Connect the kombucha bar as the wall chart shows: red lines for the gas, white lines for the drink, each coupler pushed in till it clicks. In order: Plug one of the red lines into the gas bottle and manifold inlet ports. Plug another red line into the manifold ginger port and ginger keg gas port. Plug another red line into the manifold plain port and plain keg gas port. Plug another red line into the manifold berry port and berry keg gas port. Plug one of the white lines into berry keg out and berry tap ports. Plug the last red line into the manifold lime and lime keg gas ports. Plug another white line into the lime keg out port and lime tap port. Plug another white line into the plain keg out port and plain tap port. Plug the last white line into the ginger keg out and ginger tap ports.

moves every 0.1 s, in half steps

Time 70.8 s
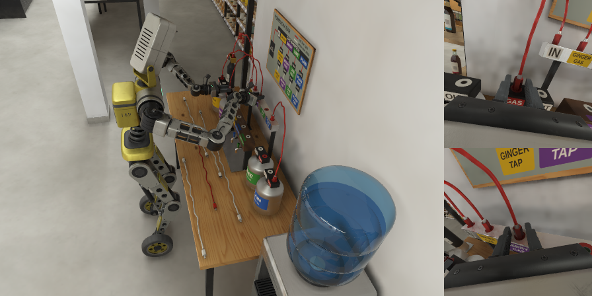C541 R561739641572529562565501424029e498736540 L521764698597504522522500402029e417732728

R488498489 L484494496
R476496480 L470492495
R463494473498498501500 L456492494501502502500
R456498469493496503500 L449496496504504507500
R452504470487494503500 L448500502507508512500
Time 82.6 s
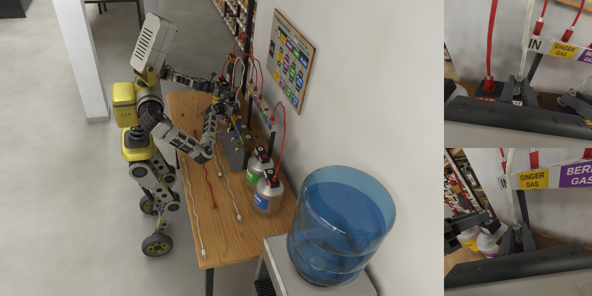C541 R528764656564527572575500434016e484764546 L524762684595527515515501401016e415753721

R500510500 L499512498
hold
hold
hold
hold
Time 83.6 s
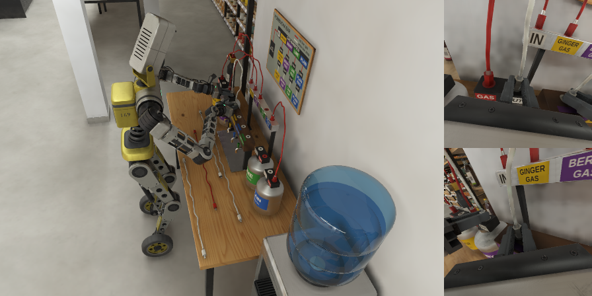C541 R528767656564527572575500434016e482765546 L524765684595527516516501401016e415755719

R502540500
R502530500494500507500 L500530498498502510500e501494504
R500520500 L500520498498502508500
R500508500497500505500 L500508498499502506500
R500500500500500502500 L498498500500500502500
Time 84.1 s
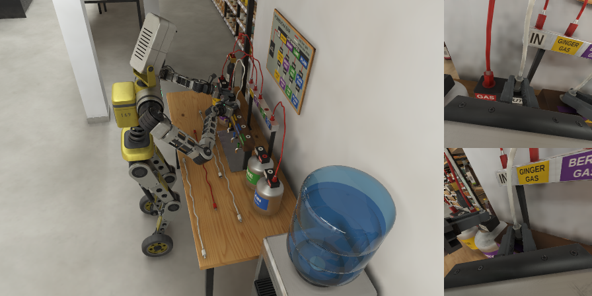C541 R528767656563527572575500434016e483765546 L524765684595528515516501401016e415754720

R500496500 L498496500
hold
hold
hold
L498498500
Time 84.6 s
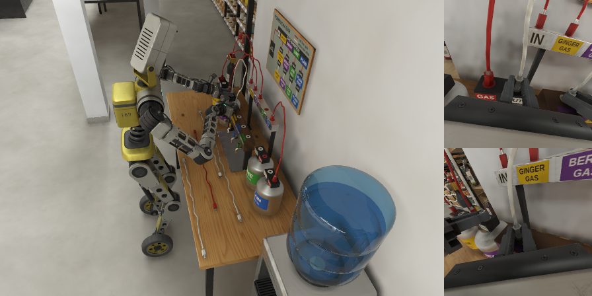C541 R528767656563528572575501434016e483765546 L524765684595528515516501401016e415754720

hold
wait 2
R500496500500500498513 L498500500500500500513
hold
R498502500
L500502500
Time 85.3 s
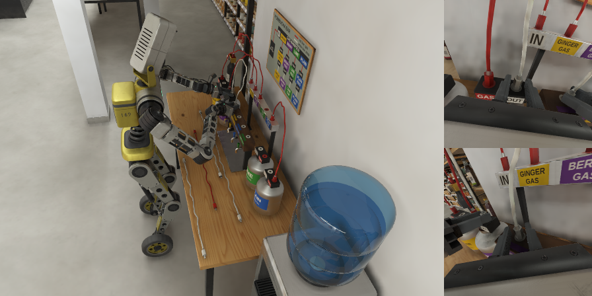C541 R528766656563528572575500434029e483765546 L524764684595528515516501401029e415753720

R497504497 L498500500
R492500490 L488496497
R486496480 L476494496
R477492468498500501500 L463492493501502502500
R470492454495498503500 L455490491503504505500
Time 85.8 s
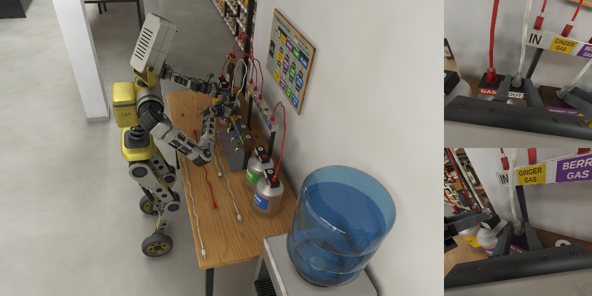C541 R525765651563529572575500434029e482765542 L519763683595529515515501401029e412752722

R471494440489494504500 L457492492506508510500
R479498431483492504500 L464496494509512514500
R488500427478490505500 L477500495514516520500
R495502427474488506500e519438428 L487502495515520522500
R497504423471488508500e516430430 L493504496517520524500
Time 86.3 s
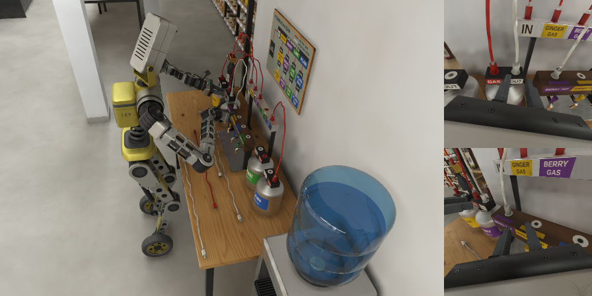C541 R520765635557541571580494440029e485755523 L511762682591540508504511401029e408742727

R499506424471486508500 L493506496516520526500
R499504424471486508500 L490504498516520526500
R498504421471486508500 L490504498517520524500
R498504421471486510500 L490504498517520524500
R500504422471488508500 L490504498516520526500
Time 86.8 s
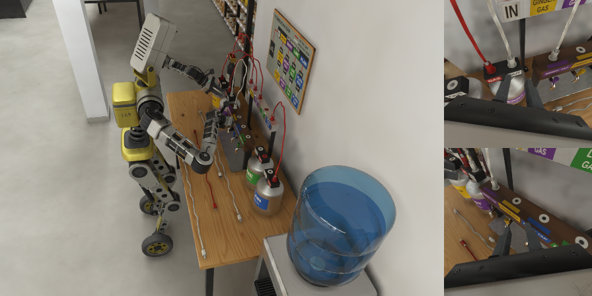C541 R519766611543565562588485455029e484738506 L508763681579562499478526406029e411735729

R500504422471488508500 L488504497516520526500
R498504421471486508500 L488504497517522524500
R498504421471486508500 L488504497517522524500
R496508421471488508500 L486508497519520525500
R492516418471488508500 L481516493519520525500
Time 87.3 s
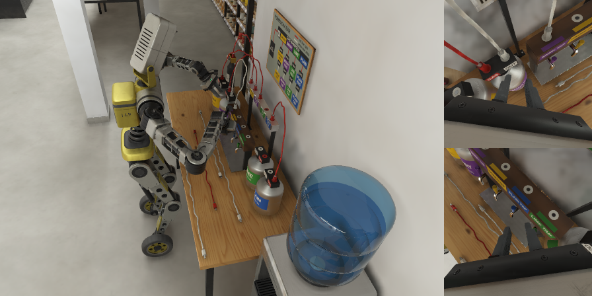C541 R519767592533581549593481469029e477729496 L505764680563578496455531416029e417733728

R489524417471488508500 L473526485517520524500
R485536416471488508500 L466538480517520524500
R481546415471488508500 L460548476517520524500
R477550413471486508500 L457552473517520524500
R475552412471486508500 L453554473517520524500
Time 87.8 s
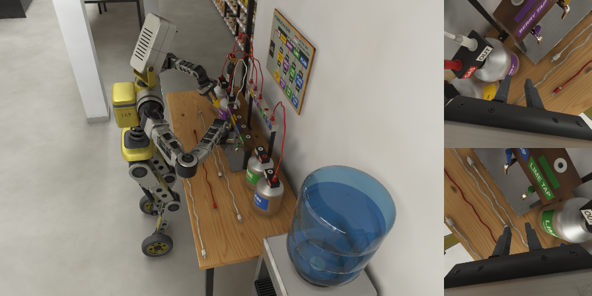C541 R514777566521594527598482488029e468726488 L495775674540592500431530434029e424736726

R475552414471488508500 L453556471517520524500
R477552414471488508500 L453556471518520527500
R477552413471488508500 L453554473518520527500e536518480
R477552413472488506500 L453554473517520524500
R475550412472488506500 L453554473517520524500
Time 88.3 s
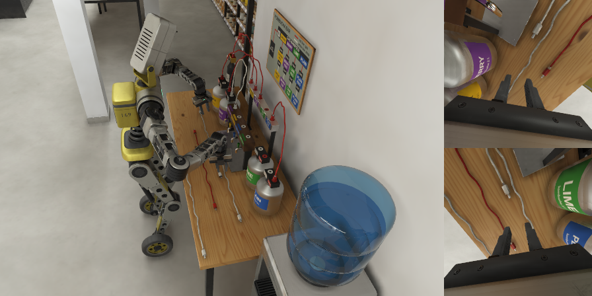C541 R508792542513599503599487504029e460724482 L482791666518598510414521454029e432742720

R475550412471488508500 L453554473517520524500
R477550413471488508500 L455552473517520524500
R478548417473488508500 L457550473517520524500
R480542426476488507500 L460544476513518522500
R484534437478490505500 L468538480512514517500e527512473
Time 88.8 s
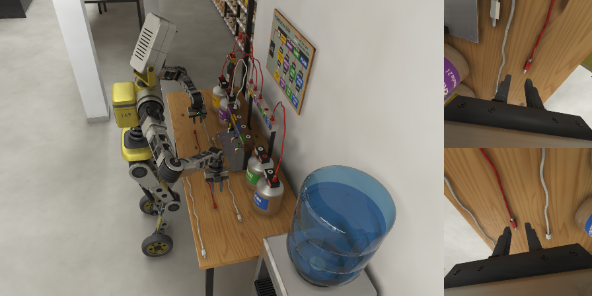C541 R502804521507598481599496517029e454724480 L471804660500597523404507472029e440750711

R487522458485494503500 L477526486507510512500e525498481
R493514476491496502500 L487514493504506507500e517496490
R496506489 L495506497
hold
hold
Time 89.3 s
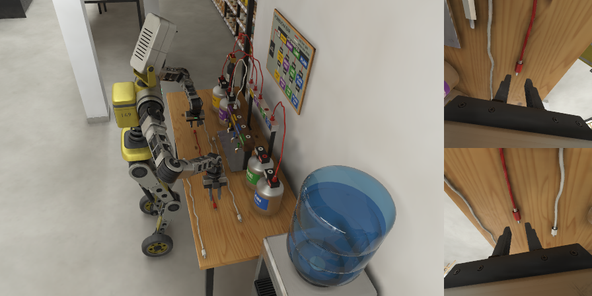C541 R500809512506596472598500522029e453724479 L467809657494596529402500479029e444750709

R501510502 L500512500
R500524502 L500524500
R500540500500498498500 L502540500
R500550500e517510508 L500548500500498500500
R498546500 L500546500
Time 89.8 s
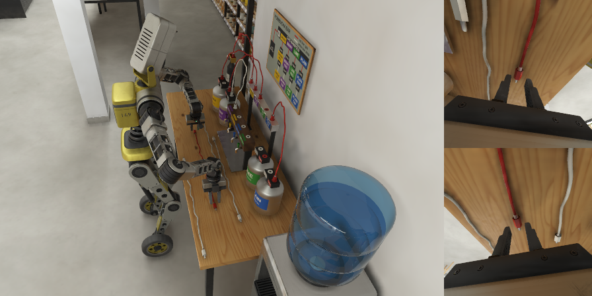C541 R499817512507596472597500523029e456726481 L467817657494596529402500478029e443753707

R502534500 L500536500
R498524501 L500524500
R498514500 L500512500
L500504500
hold
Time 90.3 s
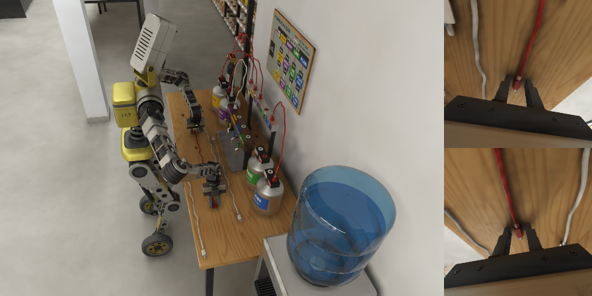C541 R499822512507596472597500522029e458729482 L467822657494596529402500478029e442755706

hold
R500500500500500500471 L500502500500500500471
hold
hold
hold
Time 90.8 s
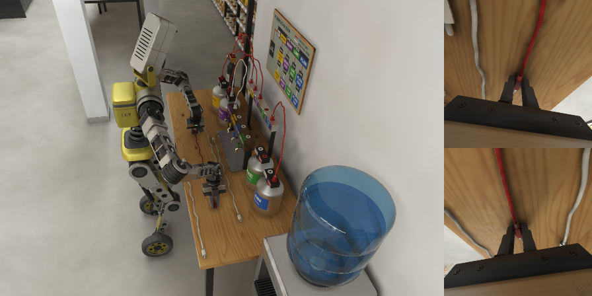C541 R499822512507596472597500522016e458729482 L467822657494596529402500478016e442755706

R501496502 L502496500
R501488502 L502488500
R502474500502500500500 L502474499
R504460501504502499500 L505460497496498499500
R510450500509506496500 L512450494491498496500
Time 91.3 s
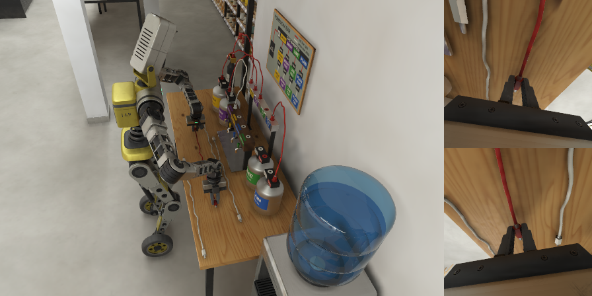C541 R500817513507596473598499522016e456726481 L467817657494596527403501477016e443754708

R516444500516512493500 L520444492485496492500
R525444500520514492500 L525444489481494492500
R529444499525516491500 L532446487478492491500
R533446499529520490500 L536446486474492488500
R533446498529520488500 L536446486473492485500
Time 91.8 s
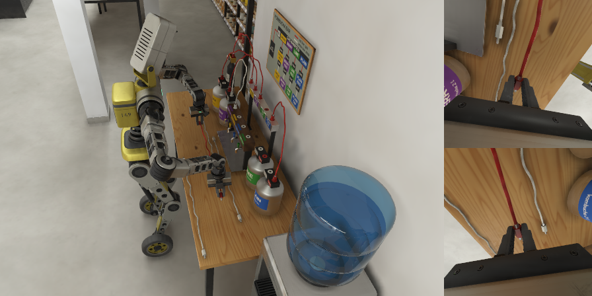C541 R507802513512599492599488506016e447719477 L475802654502600509404505471016e440747713

R533444498529520488500 L536446486473492485500
R533444498529520488500 L536444486472492487500
R533446498529520488500 L536444486474492488500
R535444500529520488500 L536444488475492486500
R535444498529520488500 L536444488473492485500
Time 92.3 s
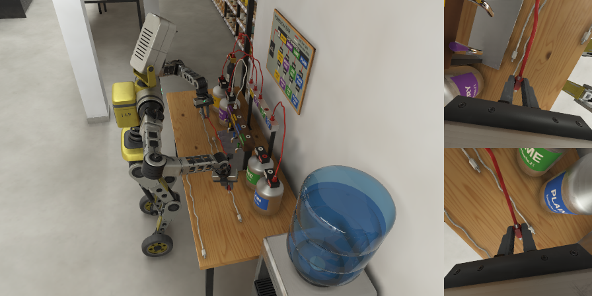C541 R517785512525595519596479480016e439714475 L486785650517597482408509461016e436742718

R535444498527518488500 L536444486472492487500e486482515
R533444498527518488500 L537444484472492487500
R533444498529520488500 L536444486475492486500
R533444501529520488500 L536446486475492486500
R534444502529520488500 L537446484472492487500
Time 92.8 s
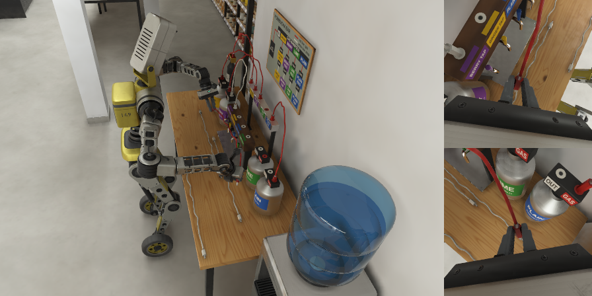C541 R526769512540584537587477457016e435713474 L496769646531586460413509452016e433739721

R534444502529520488500 L537446482472492487500
R533446501529520488500 L537446482473492485500
R533446501529520488500 L535446483473492485500
R533444501529518488500 L535444483474492488500
R533444499527518488500 L537444484474492488500
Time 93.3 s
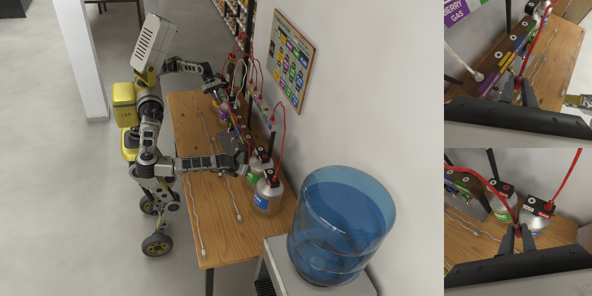C541 R536754512557566549575484436016e434712474 L506754641545569443418507444016e433739721

R533444499529520488500 L537444484473492485500
R533444499529520488500 L537444484473492485500
R533444499529520488500e500510498 L537444484473490485500
R532450503527520490500 L541446481474490488500
R529458509523520491500 L547450476478488489500
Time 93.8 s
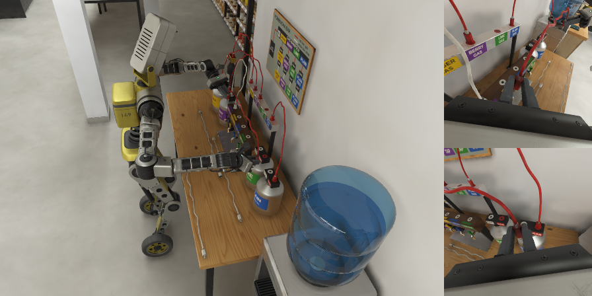C541 R545739513572546552560496420016e433714474 L517739636557547433424501436016e436742719

R527474517516518492500 L557456468482484488500
R523492526512518493500 L567464458488480489500
R521506534507518496500 L578470448494476492500
R518514537503518497500 L583474443495472495500
R516518539501516496500 L581478445495472495500
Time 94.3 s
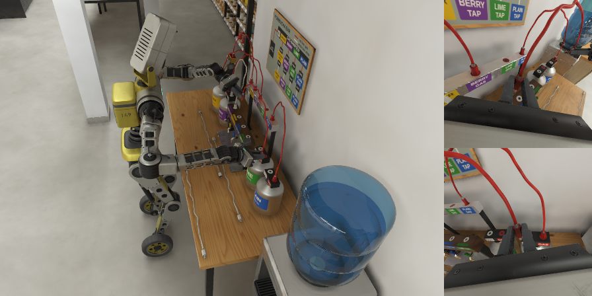C541 R551739521582538542545499411016e436713475 L537730623574536443439500421016e453744705

R512516538501514496500 L573482451497476495500
R511514533501512496500 L565484458499478496500
R513514534501514496500 L557486466499480496500
R515514534503516497500 L551490473499482496500
R516514537503516497500 L548492478499484496500
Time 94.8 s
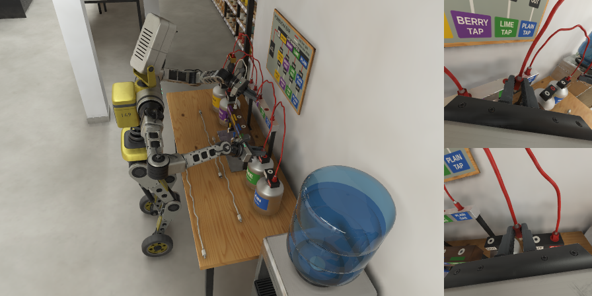C541 R554743531588535531534499406016e443715476 L554726613584532457455501411016e466742687

R520520548501520496500 L549496485499484496500
R525526561501526494500 L551500493499486498500e516490465
R526526564502526492500 L547502503499488498500e512490474
R523522559502524492500 L537502507499490498500e508492481
R517518543503520495500 L525502506499492498500
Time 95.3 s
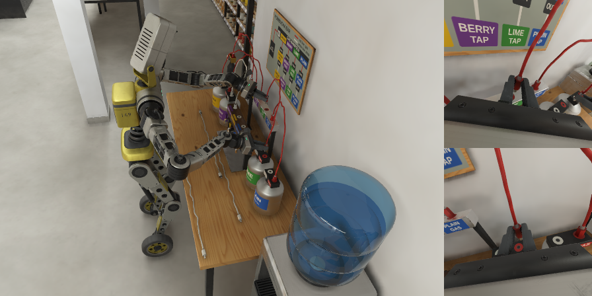C541 R560750547595530512512500401016e462724483 L566726612590530467465500406016e470740678

R510512527502512499500 L516500504
R505506514500506500500 L507500504500498500500
L501500502500498500500
hold
hold
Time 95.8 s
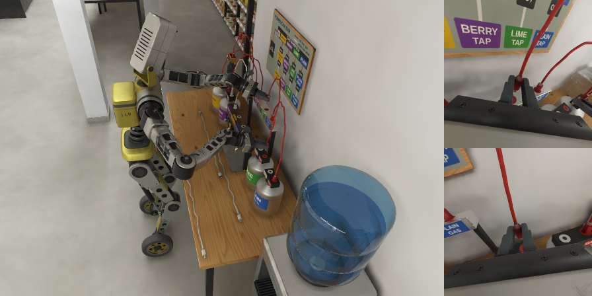C541 R561751549595529508508500400016e467727487 L567726613590529469467500406016e470740676

hold
hold
hold
R500506500 L500506500
R500516500500500498500 L502516500498500500500
R498528500 L502528500497500497500
